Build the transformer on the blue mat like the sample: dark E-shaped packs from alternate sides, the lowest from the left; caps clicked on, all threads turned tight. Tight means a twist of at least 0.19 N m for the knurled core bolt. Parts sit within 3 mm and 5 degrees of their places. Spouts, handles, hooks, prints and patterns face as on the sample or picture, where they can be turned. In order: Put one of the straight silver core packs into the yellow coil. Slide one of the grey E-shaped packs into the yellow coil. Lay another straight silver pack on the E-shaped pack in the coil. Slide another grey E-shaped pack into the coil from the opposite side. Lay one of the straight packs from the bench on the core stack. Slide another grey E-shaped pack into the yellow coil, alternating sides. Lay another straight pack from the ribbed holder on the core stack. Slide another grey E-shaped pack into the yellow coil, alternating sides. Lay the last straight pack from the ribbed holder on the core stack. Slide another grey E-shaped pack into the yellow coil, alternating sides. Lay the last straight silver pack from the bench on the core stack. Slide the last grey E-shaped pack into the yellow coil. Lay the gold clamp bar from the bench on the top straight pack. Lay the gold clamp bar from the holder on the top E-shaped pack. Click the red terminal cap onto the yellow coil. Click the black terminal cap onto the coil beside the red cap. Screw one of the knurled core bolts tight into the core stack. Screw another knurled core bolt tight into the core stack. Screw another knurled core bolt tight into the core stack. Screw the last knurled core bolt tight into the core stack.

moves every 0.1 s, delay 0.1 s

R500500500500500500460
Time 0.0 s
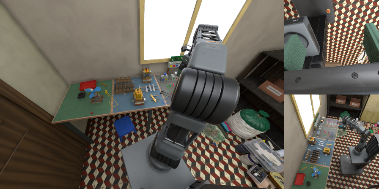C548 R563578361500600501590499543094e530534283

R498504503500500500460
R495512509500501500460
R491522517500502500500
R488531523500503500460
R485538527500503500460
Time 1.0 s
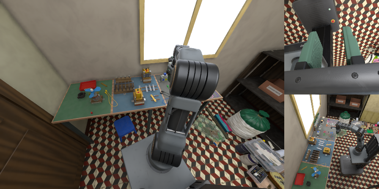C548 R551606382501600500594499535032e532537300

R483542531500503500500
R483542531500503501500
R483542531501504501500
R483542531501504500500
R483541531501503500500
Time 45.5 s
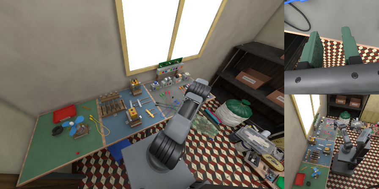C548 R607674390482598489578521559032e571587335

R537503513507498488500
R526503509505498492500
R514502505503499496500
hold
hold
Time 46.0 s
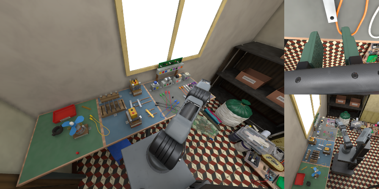C548 R625675396500600499578500562032e575595335

hold
hold
hold
R499500501
hold
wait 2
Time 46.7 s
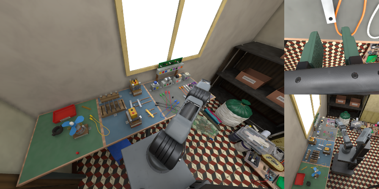C548 R624675396500600500578500562032e575595335

R500508500500500499493
R500516500
R500521499
R501521500501500500500
R500519500
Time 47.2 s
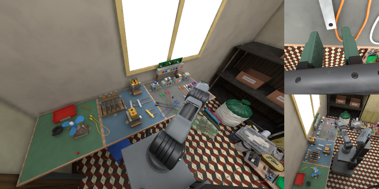C548 R624681396501600500578499562032e575598335

R500514500
R500507500
hold
hold
R500500500500500500494
hold
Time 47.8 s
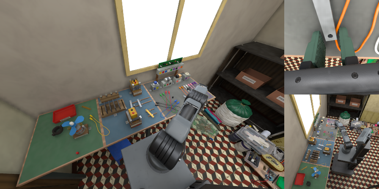C548 R625687396501600501578499562025e576602336

hold
R500500500500500500494
hold
R500500500500500500494
hold
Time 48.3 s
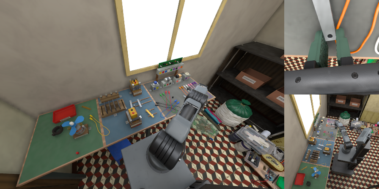C548 R625687396501600501578499562016e576602336

R500500500500500500494
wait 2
R500491500
R498482499
R490473496
R479472491500501500500
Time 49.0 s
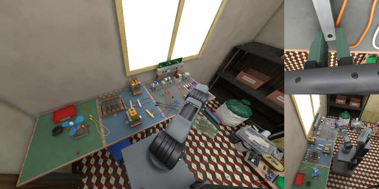C548 R624682396501600501578499562016e575599335

R466477486500502500500
R456485481
R452489479499502501500
R452490479499503501500
R452490479500503500500
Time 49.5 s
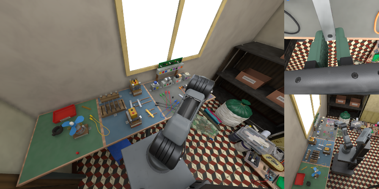C548 R604673387501600500580499560016e566574331

R451490479500502500500
R451490479500502501500
R452490480500503501500
R452490480
R452490480500502500500
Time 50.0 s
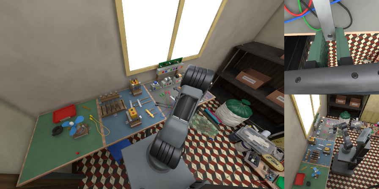C548 R576667374501600501583499555016e550554323

R452490479499503501500
R452490479499503501500
R452490480500502501500
R452490480500502500500
R452491480500503500500
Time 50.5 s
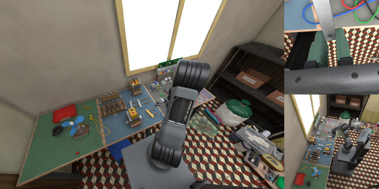C548 R553662364501600501585499552016e539546316

R451491480500503501500
R451490480500502501500
R452490481500502501500
R452490481500503501500
R452490480
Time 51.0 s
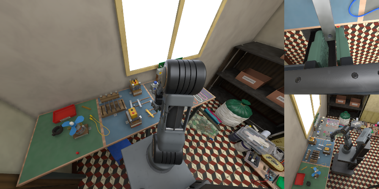C548 R525657351501600501588499547016e526538302

R451490480499502500500
R452490480499503500500
R455491482500503501500
R460492484
R468493488500501501500
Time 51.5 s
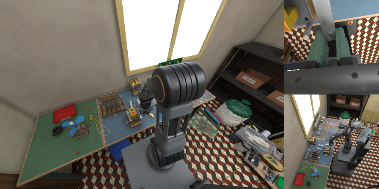C548 R501652340501600501590499544016e520535292

R477495492
R487497496500501501500
hold
hold
R500499501500500500500
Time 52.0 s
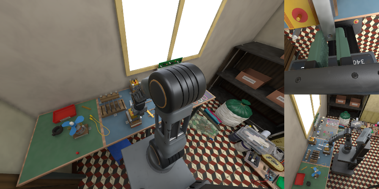C548 R495651338500600500591500542016e519535290

hold
R500501500
R500505500
R500509500
R500511500
